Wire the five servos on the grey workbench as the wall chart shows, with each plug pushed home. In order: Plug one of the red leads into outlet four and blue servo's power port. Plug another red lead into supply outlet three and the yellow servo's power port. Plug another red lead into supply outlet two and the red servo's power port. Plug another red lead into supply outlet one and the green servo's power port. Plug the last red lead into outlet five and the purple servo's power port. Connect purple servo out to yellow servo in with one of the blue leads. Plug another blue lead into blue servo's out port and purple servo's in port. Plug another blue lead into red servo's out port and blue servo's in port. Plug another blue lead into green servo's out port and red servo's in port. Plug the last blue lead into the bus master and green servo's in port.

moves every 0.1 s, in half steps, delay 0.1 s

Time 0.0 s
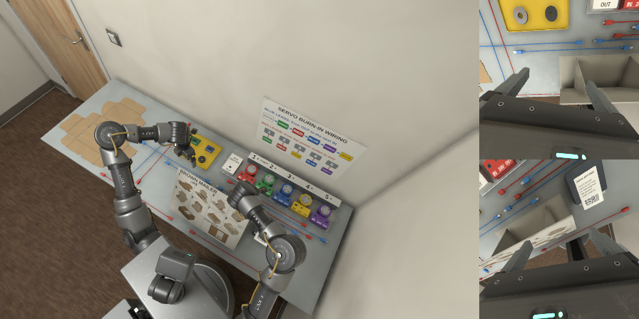C561 R525780340500600500569500428110e551701283 L455786406500600500570500428110e400699380

hold
R500494500 L500494500
R500480500e500482500 L500480500e500482500
R501462498e500464500 L500462500e500462500
R499448497e501448498 L501446498e501448498
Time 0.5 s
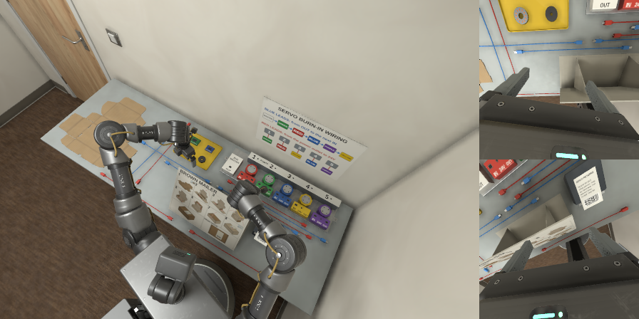C561 R525777340500600500569500428110e551698283 L455783406500600500570500428110e400696380

R499444497e497446497 L499442497e500446496
R500446500e496448499 L501444498e499450497
R500454500e500454500 L500456500e499456502
R500470500e505466504 L500472500e500464506
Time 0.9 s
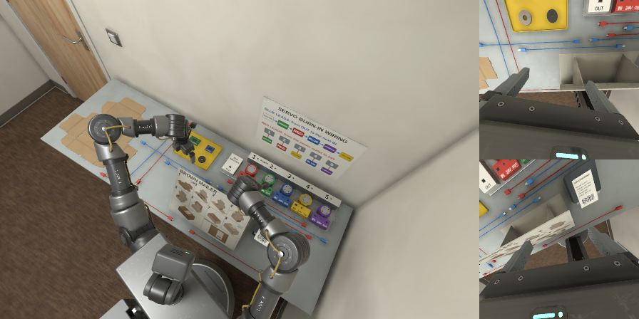C561 R525766340500600500570500428110e551688283 L455772406500600500570500428110e400686379

hold
hold
hold
hold
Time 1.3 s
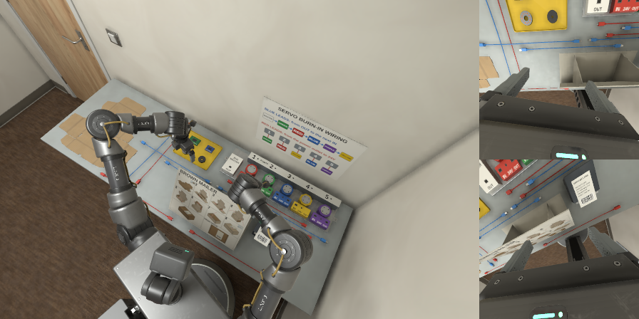C561 R525765340500600500569500428110e551686283 L455771406500600500570500428110e400684380

hold
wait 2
L497498501
L493496502501498498500
R500500500 L488492504501496496500
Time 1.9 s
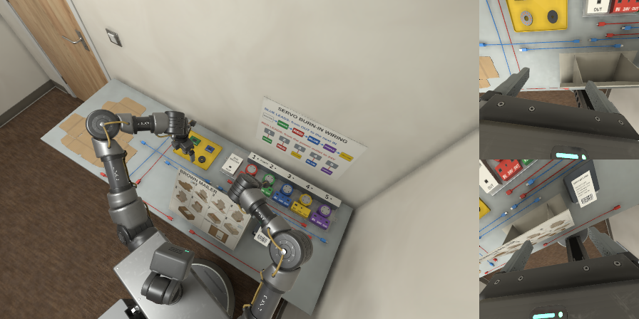C561 R525765340500600500569500428110e551686283 L454771406500600500570500428110e399684380

L483490504501494496500
L479488505502494494500e473498487
L476486506502494494500e467498485
L472486506503492493500e460500482
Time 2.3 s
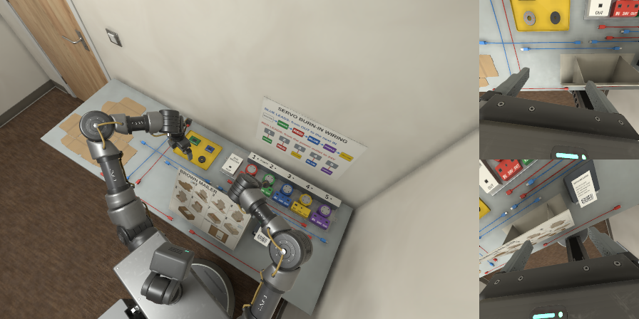C561 R525765340500600500570500428110e551686283 L450769407504600501572498431110e394684377

L468486505503492493500e455506483
L466486504502492490500e450510480
L464488503502490490500e448512480
L463490501500490489500e443518480
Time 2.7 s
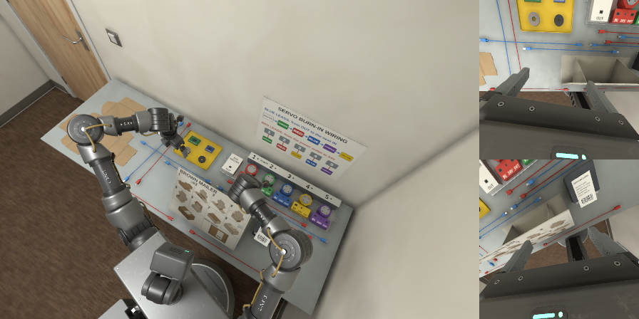C561 R525765340500600500570500428110e551686283 L444766408510599503576495435110e384686374

L466492500501490487500e441522479
L467494496501492486500e440528479
L470498495499492485500e440534479
L473502492498492484500e441540481
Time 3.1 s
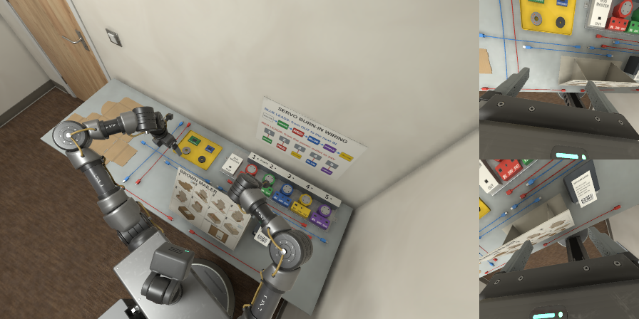C561 R525765340500600500570500428110e551686283 L437765408519598504579488440110e373691370

L478504491498492482500e444546483
L485508490498494482500
L492510486496498481500
L501514486495500481500
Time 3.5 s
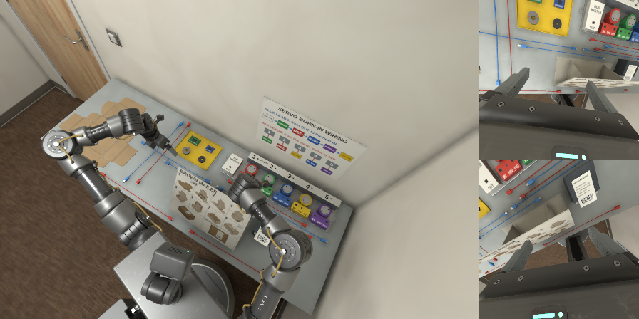C561 R525765340500600500570500428110e551686283 L434766406530595504579477444110e362701367

L510514485495502479500
L518514481497504480500e470568501
L527512480497506480500e474570505
L536510480497508480500e486574514
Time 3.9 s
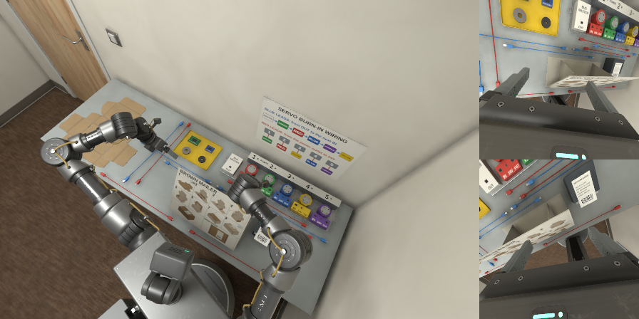C561 R525765340500600500570500428110e551686283 L437769403544590501574465442110e356714367

L543508478497512480500e495570518
L552504477499514480500e505562521
L557500475501518481500e513560527
L561494474502518484500e524554533
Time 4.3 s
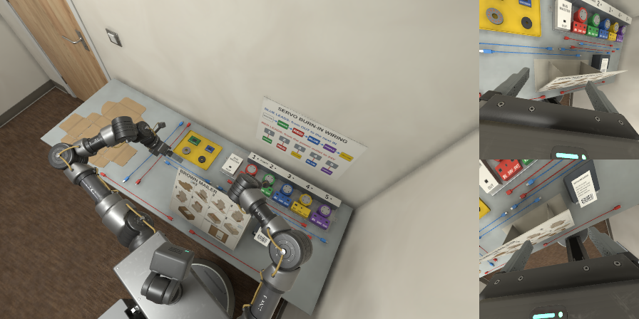C561 R525765340500600500569500428110e551686283 L446770398555583496563455437110e356727371

L565488471504520484500e527548536
L567486470505522487500e535538537
L567480470507522488500
L565476470508524490500
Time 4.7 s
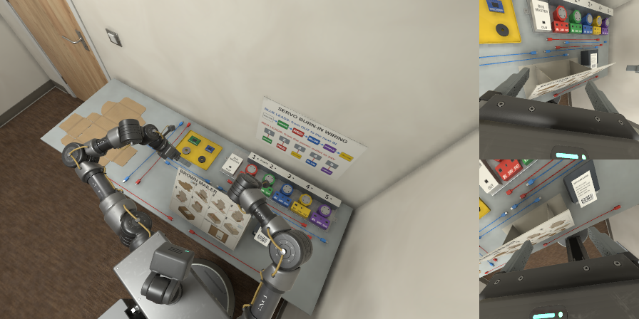C561 R525765340500600500569500428110e551686283 L459768393561578490549452427110e362734378

Re499500502 L562470468511524489500e544510536
L559468469512524492500e544496530
L557464469516522493500e544484530
L554462467517522496500e547482533
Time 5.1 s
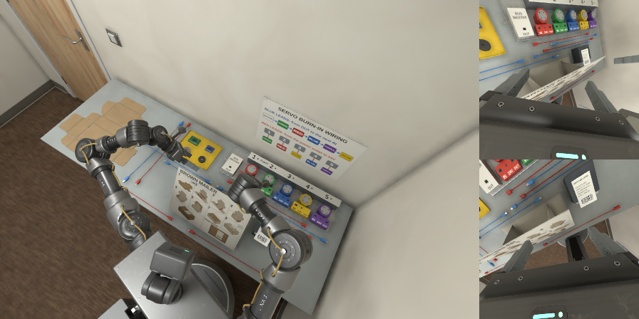C561 R525765340500600500569500428110e551686283 L471761387564576486533457416110e371735385

L546464469518522498500e547472527
L541464473518520498500e541468522
L536464473520518499500e538464519
L531464476520516499500e537462514
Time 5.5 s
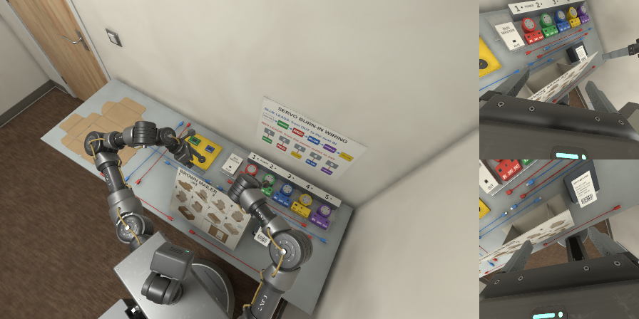C561 R525765340500600500569500428110e551686283 L478755382563577487523466409110e380729390

L526464478519516501500e532456510
L521466480518514503500e529454507
L518470481518512503500e525454503
L515472484520510504500e521456502
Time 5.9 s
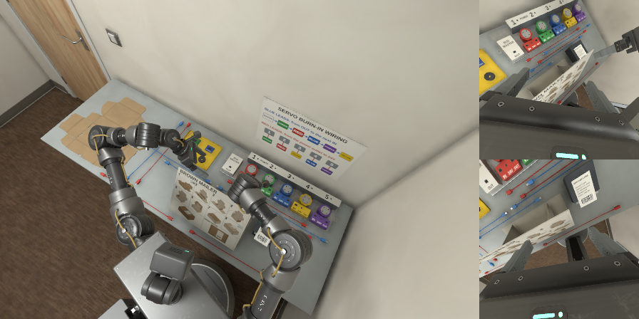C561 R525765340500600500569500428110e551686283 L483749378561579491514478403110e386721391

L511472487518508503500e522456498
L509474488516506502500e517460496
L506478490516506502500e513462494
L503480493514504503500e511466494
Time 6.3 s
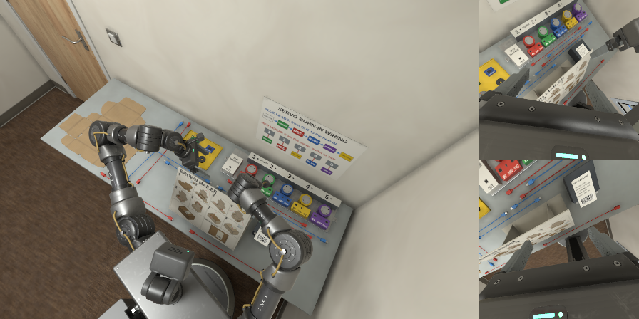C561 R525765340500600500569500428110e551686283 L485744376559581498510490401110e389713391

L502482494512504502500e509468493
L501486496510502502500e507474492
L501488496510502502500e505476493
L501490496507502503500e504480495
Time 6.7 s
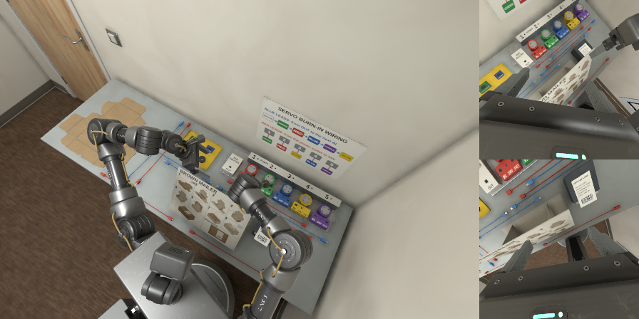C561 R525765340500600500570500428110e551686283 L485741375558582503508498400110e391707389

L501492498
L501496498
hold
hold
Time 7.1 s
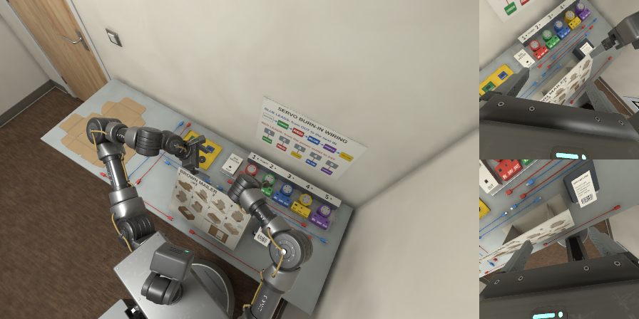C561 R525765340500600500569500428110e551686283 L485740375557582504507499400110e391706389

R500500500500502500460 L501502498500502500500
R501500503504510500460e503492493 L507512492502510501500
R502500505509522499460e506486485 L518528481501522503500e509504505
R505500510519544501500e516482476 L535556464501544503500e523514513
R507500516526564504460e531492476 L549578450501564503500
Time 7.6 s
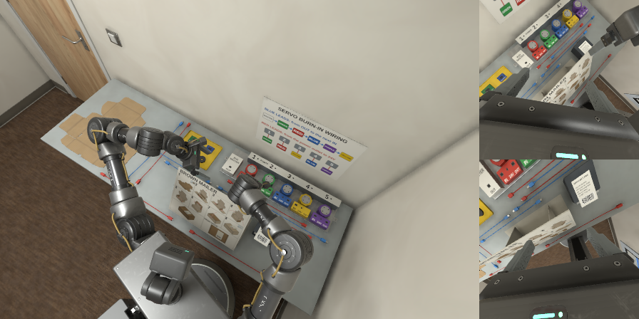C561 R525765341501600504562502422088e552684281 L487744373556583499498500400110e393707390

R507500520531578508460 L557594443500576500500
R508500523534582513460 L557592443499574497500
R508500524536582518473 L543574455497560497500
R506498524536582523500 L529548469498540495500
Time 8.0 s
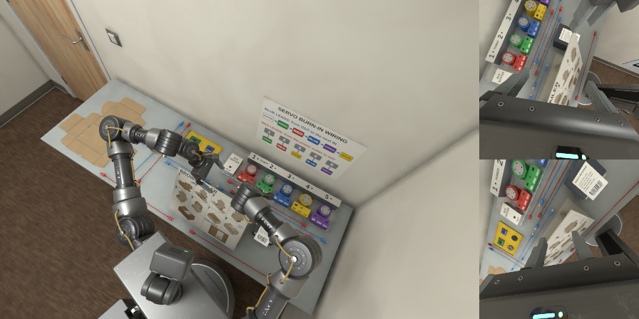C561 R527765344502597524516523404034e561686278 L498761362549583473452500412110e404713396

R505496521537582527500 L513522484500520496500
R505496519536580529500
R505496521538578536500 L499500497
R507498522538576540500
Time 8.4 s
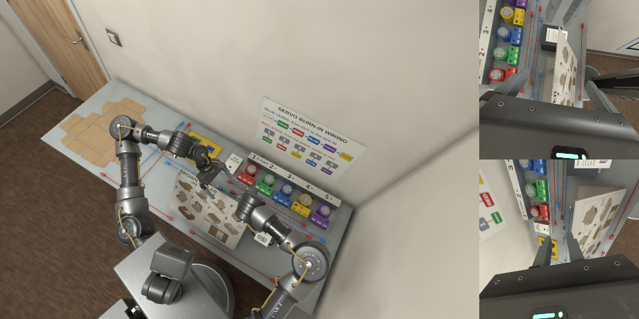C561 R528765349504589545461543418029e569692276 L500765360547582467441501419110e406715397

R507498522538572545500
R507498522538570547500
R505496521538568551500
R505494521538564556500e522532498
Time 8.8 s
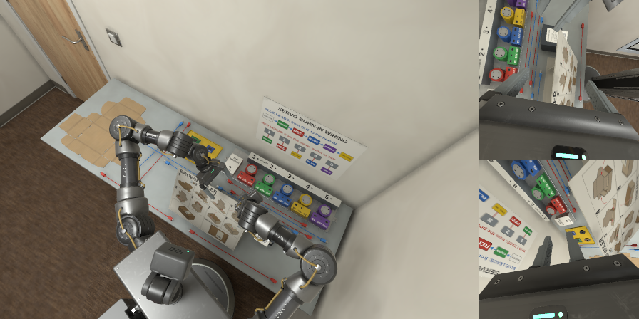C561 R529764354505575566414537464029e574698275 L500765359547582467441501419110e406715397

R505494519538558558500
R506496517535552554500
R506498513528538543500
R503498508519524529500
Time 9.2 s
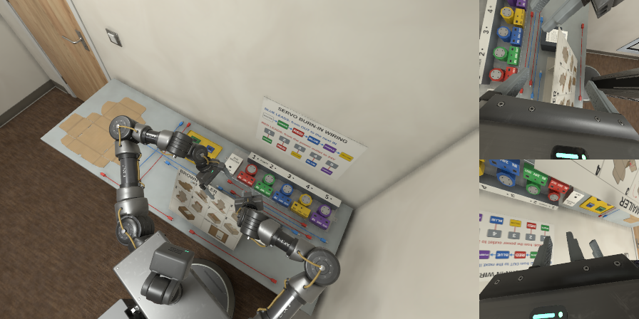C561 R530763357506562578401510500029e578705275 L500765359547582467441501419110e406715397

R501498503509512514500
R499498502504504506500
hold
hold
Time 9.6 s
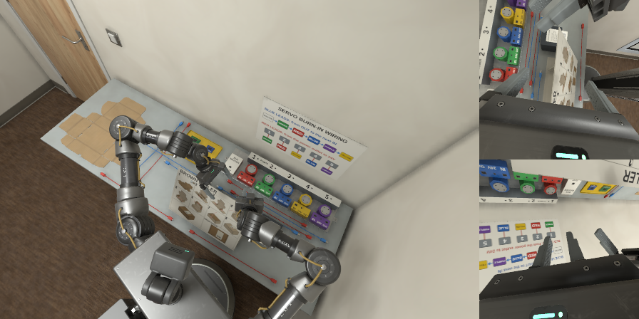C561 R530763358506557582400500508029e579707275 L500765359547582467441501419110e406715397

hold
B500500502
B500500508
B500500517
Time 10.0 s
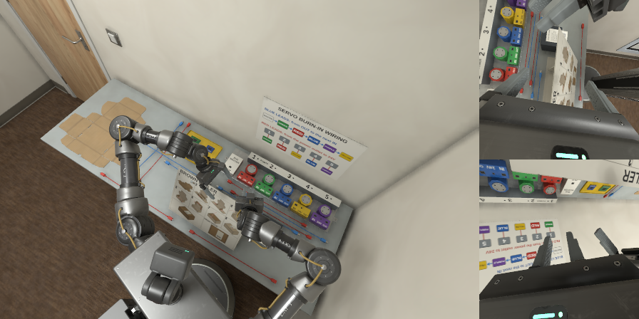C561 R529763358506557582400500507029e579707276 L500765360547582467442501419110e405715396

B500500526
B500500535
L496500500 B500500543
R497500501 B500500552
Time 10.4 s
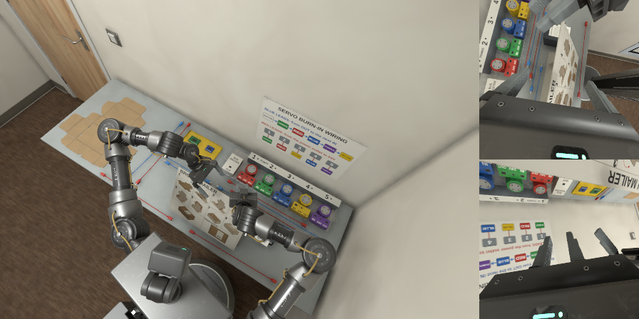C561 R519763365498557582400500497029e576707287 L489765363550582472450501413110e391715391

B500500558
L497498501 B500500565
B500500570
R498498499 B500500575
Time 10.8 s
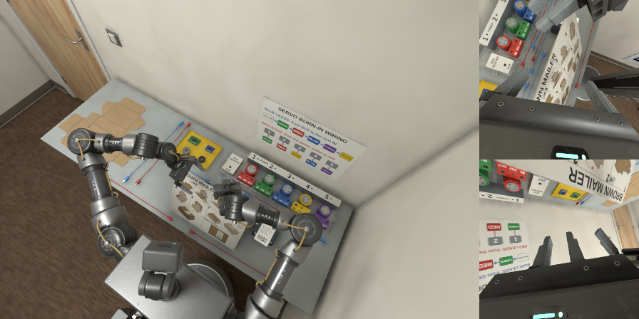C561 R496763374483557580402500479029e566707308 L467765367555582481467501406110e366715376

B500500579
B500500581
B500500584
B500500587
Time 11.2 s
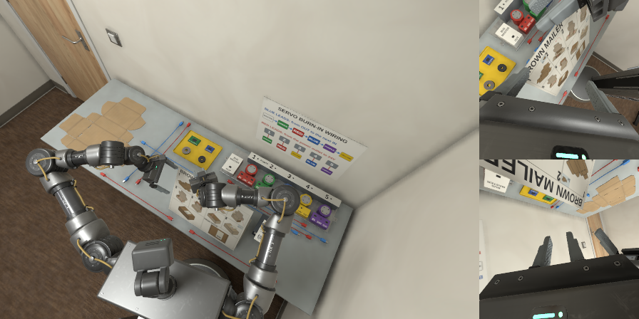C561 R465763379465557574410500457029e549706332 L438765366558582495490501401110e339715351

L499500497 B500500586
B500500585
B500500583
R501500498 B500500581
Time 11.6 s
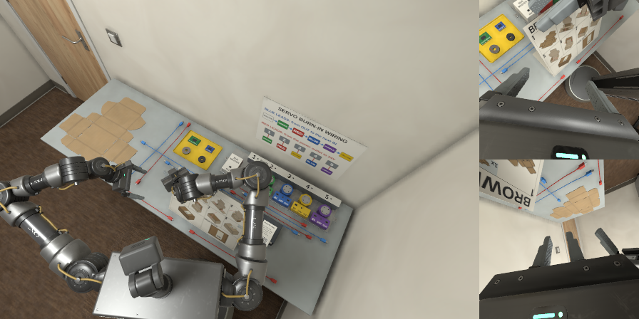C561 R432763377448557563423500436029e525706352 L410765357557582509514501401110e317715318

B500500577
B500500571
L502500501 B500500565
B500500560
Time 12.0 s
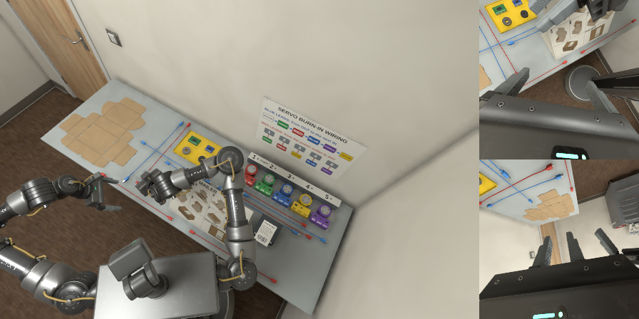C561 R406763369436557551438500421029e502706364 L388765345554582521535501406110e305715287

B500500553
R504500501 B500500545
B500500537
L504500501 B500500529
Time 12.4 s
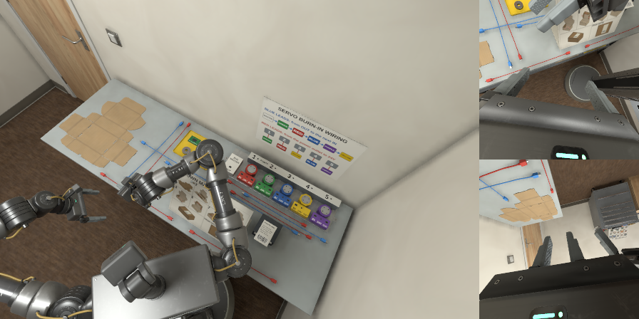C561 R390763361429557541450500414029e486707369 L375765334551582528547501412110e301715266

B500500520
R504498501 B500500510
L503498503 B503500504
B512500504
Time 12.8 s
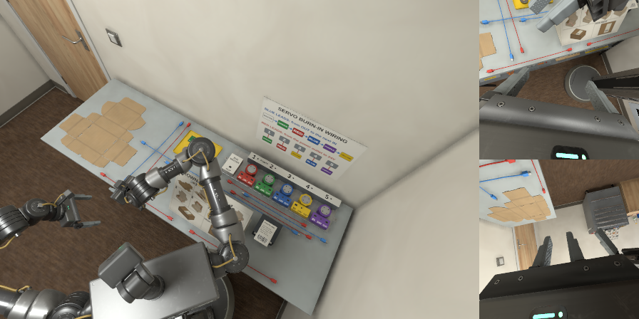C561 R386763358428557539453500412029e481706371 L372765331549582530551501414110e300715261

L501500503 B525500507
R497504507 B538500511
B548501514
B557501517
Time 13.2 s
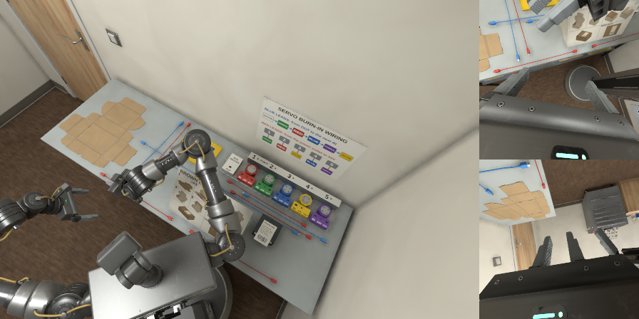C561 R378763369426557536456500410029e472706385 L365765342548582532553501415110e295715269

B563501517
B565501517
B565501519
B562501518
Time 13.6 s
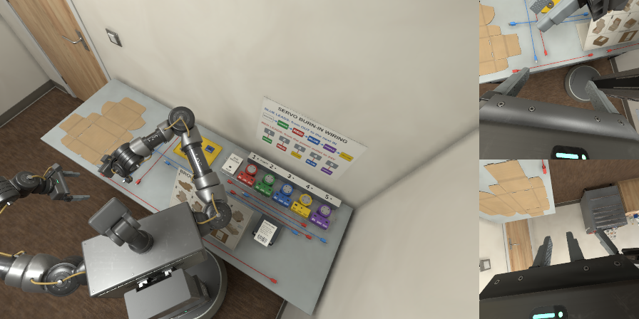C561 R361763390425557532461500408029e455707410 L350765362547582534558501418110e284715285

B555501516
B546501514
B535501510
B522500505
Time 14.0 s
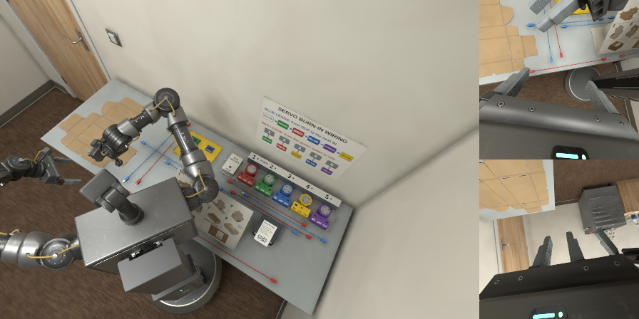C561 R347764405424558529465500406029e441707428 L337766377545582536561501421110e276715296

hold
hold
hold
L501498496500500500500
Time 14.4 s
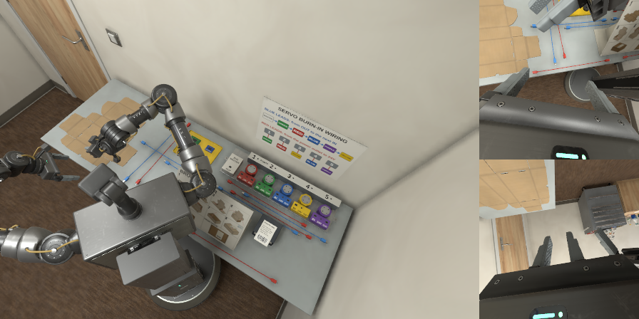C561 R347763406423557529465500406029e440707430 L337765378545582536561501421110e274715298

hold
hold
hold
hold
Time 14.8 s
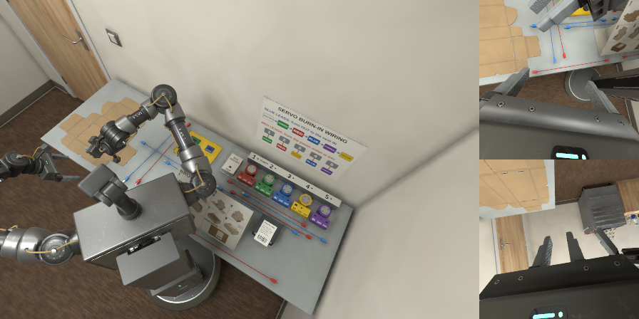C561 R346763406423557529465500406029e440707430 L336765378545582536561501421110e275715298

L503498499
hold
hold
R497518501 L500486500
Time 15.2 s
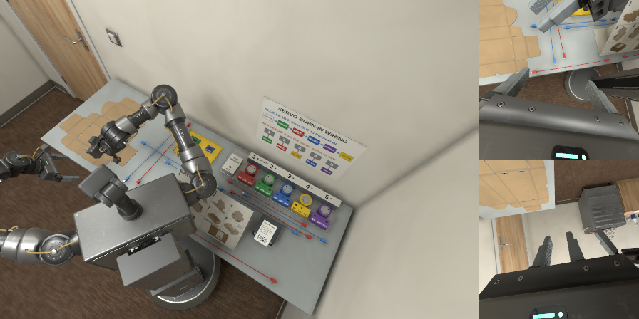C561 R347763406423557529465500406029e440707430 L336765378545582536561501421110e275715298

R496540499 L500466500
R493576495500498500500 L501436498
R491606495 L502420501
R490634494500498500500 L502424501
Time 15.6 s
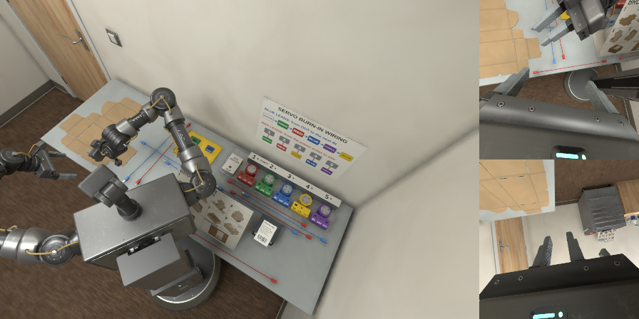C561 R345776405423557528465500406029e437717432 L336755378545582536561501421110e276711298

R488642493500498500500e486626514 L501446503
R486644492e496630509 L500472500
R486644492500498500500e504626506
R488644493e508620501
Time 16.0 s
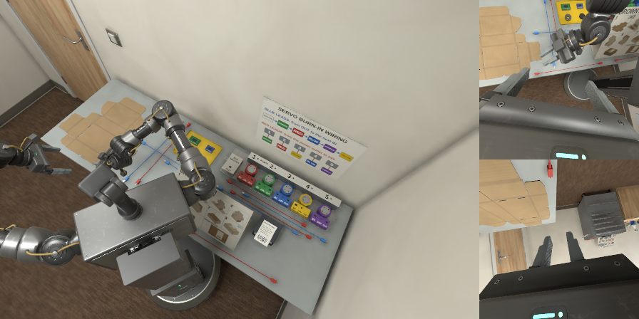C561 R342803404423558528466500406029e435741434 L336747378545582536561501421110e277707298

R488644493499496502500e507608492
R487636495e498588484
R489626496
R491598496
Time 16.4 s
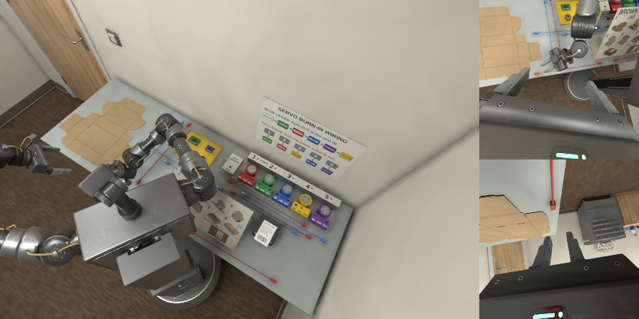C561 R340830403423558527467500405029e434760431 L336748378545582536561501421110e277707298

R493564495500498500500
R496530499
hold
L502500501
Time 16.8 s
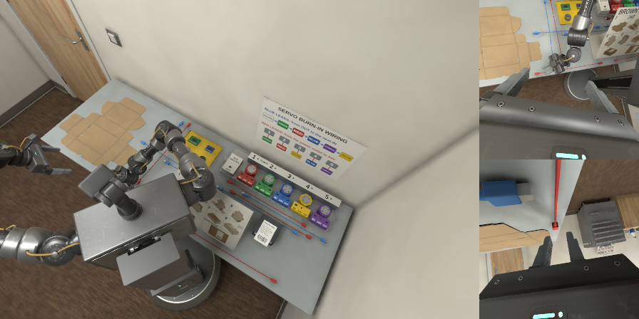C561 R339839403423558526468500405029e433765429 L336748378545582536561501421110e277707298

hold
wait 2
R491508507
R476516517
R455532528
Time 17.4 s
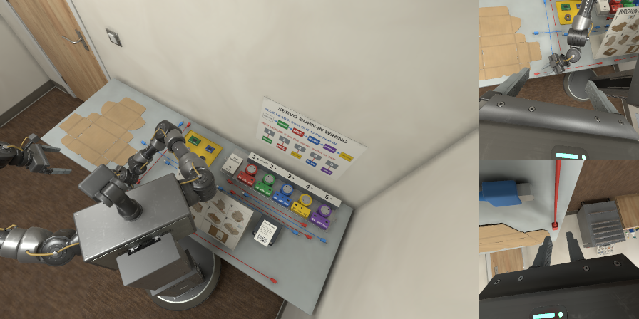C561 R338840403423558526468500405029e432766428 L336748378545582536561501421110e277707298

R445540532502500501500
R453538527
R470526516
hold
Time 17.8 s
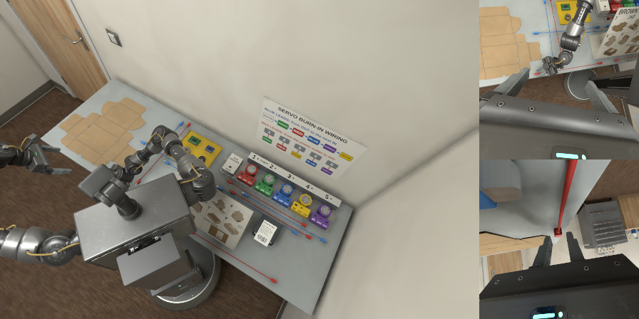C561 R329846409422557526468501405029e428770423 L336748378545582536561501421110e277707298

R499504502
hold
hold
hold
